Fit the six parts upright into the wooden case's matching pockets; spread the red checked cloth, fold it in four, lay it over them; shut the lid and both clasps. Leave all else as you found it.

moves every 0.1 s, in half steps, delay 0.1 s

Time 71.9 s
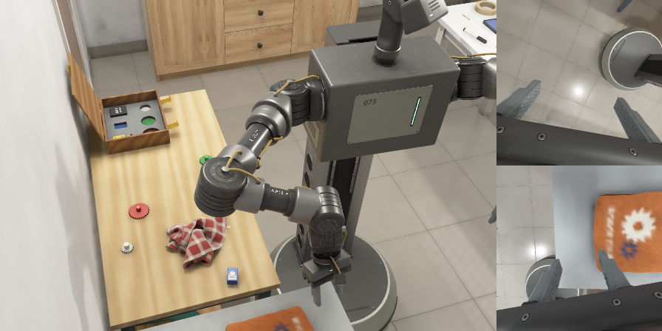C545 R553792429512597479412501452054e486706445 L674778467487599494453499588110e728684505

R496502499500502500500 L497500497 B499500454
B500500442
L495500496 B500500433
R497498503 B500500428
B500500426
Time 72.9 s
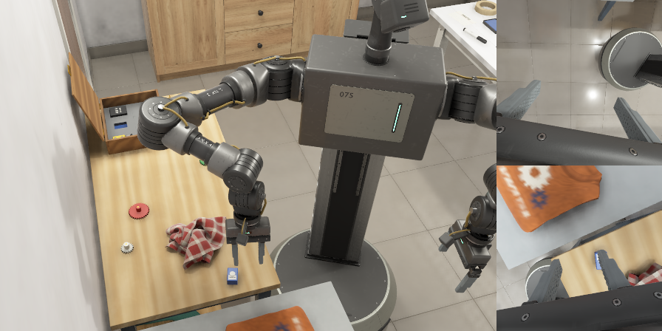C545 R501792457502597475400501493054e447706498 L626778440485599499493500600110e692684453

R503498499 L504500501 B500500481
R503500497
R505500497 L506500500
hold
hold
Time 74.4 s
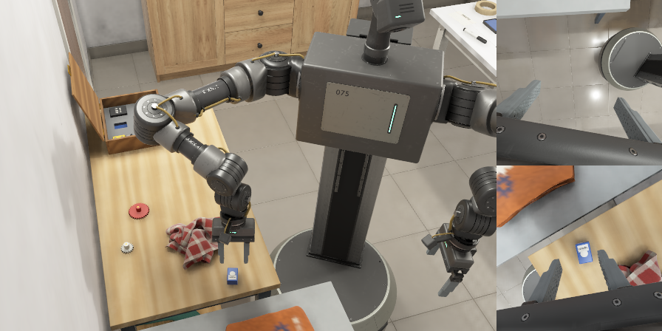C545 R493804463500597476400500500054e443714507 L619778438485599500500500600110e685684446

R495562503
R497556501
R499548502e508526496
R499534502e505516497
R502518501e503510499
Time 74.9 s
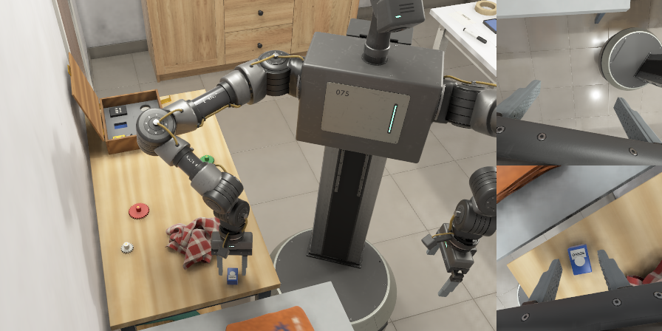C545 R491818464500597476400500501054e443724508 L619778438485599500500500600110e685684446

hold
hold
R500498500499500502460
R500500500499500502460
R500500500500500500460
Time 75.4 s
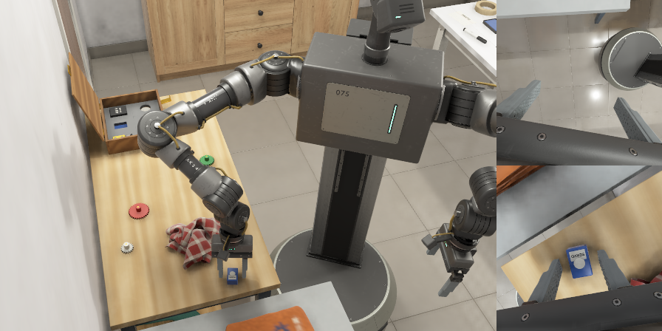C545 R492821464500597475400500501054e443726507 L619778438485599500500500600110e685684446

hold
R500498500500500500461
hold
hold
R500500500
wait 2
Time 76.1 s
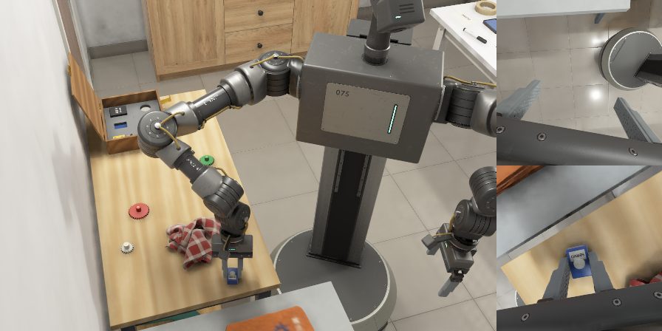C545 R492821464500597475400500501029e444726507 L619778438485599500500500600110e685684446

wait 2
R500466500
R500432500
R500410500
R501410503
R500410500
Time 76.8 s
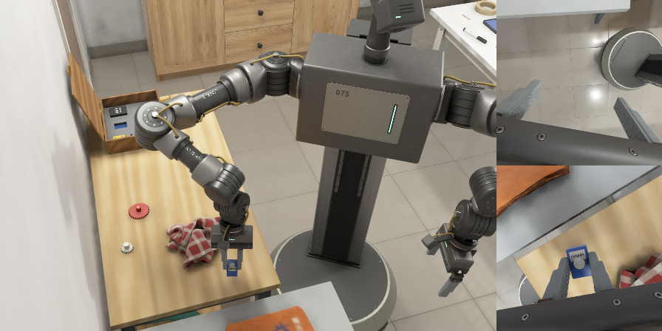C545 R492808464500597475400500501029e442719508 L619778438485599500500500600110e685684446

R500418500
R500446500e501456503
R500476500
hold
hold
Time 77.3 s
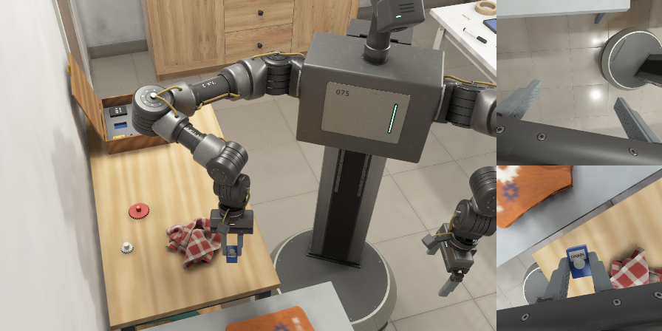C545 R492794464499597475400500501029e442707509 L619778438485599500500500600110e685684446

hold
B500500497
B500500490
B500500480
R497500501 B500500469
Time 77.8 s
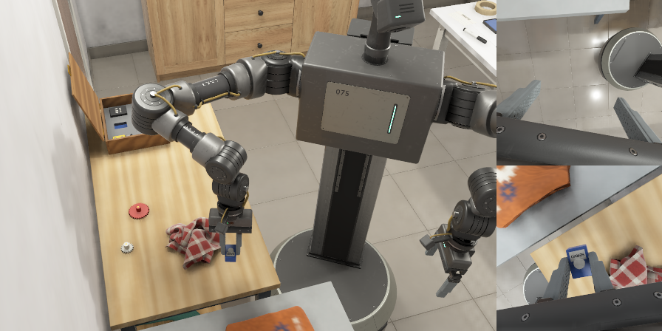C545 R490794465499597475400499502029e442707510 L617778438485599501502500600110e684684445

L496500501 B500500459
R497500503 B500500449
B500500440
L497498501 B500500434
R499500502 B500500429
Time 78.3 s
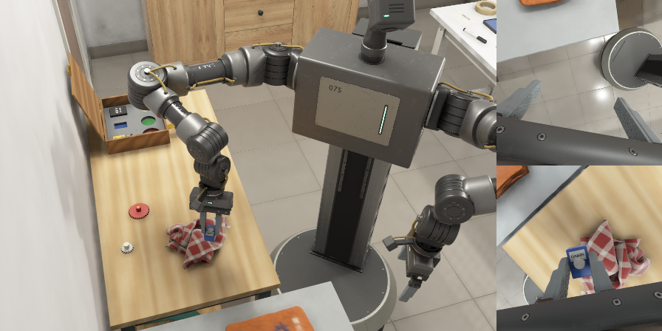C545 R474794485495597476402500520029e435707535 L594778434486599503519500598110e664684431

R499500502 B500500423
B500500420
B500500418
B500500418
L500500500 B500500420
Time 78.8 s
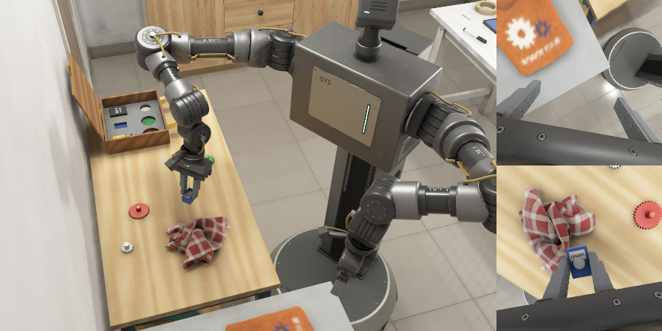C545 R457794521488597479412500547029e434708579 L557778438487599507547500588110e624684415

B500500422
B500500426
B500500431
B500500438
B500500446
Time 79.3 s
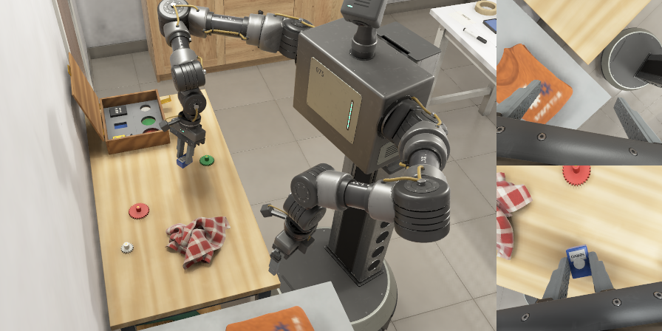C545 R451794557483597482428500569029e445708621 L525778451490599510569500573110e582684411

L503500499 B500500455
B500500465
L503500497 B500500475
R501500496 B500500486
R499500496 L503500497
